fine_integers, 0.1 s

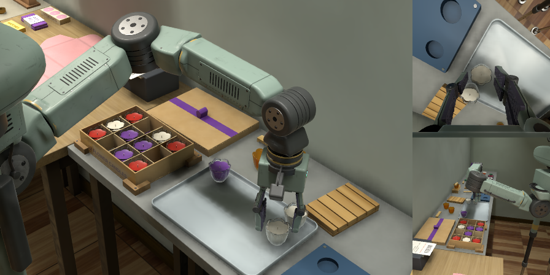R 482 -443 60, 0 0 -100, -24 97 0, 54. Base. Camera -364 -751 877, 72 39 -58, 48 -88 0
48198,-44308,6032,3833,-31180,-14,5430,0,0,0

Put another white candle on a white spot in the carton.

48185,-44302,5836,3832,-31179,-6,5428,-4,-2,-1
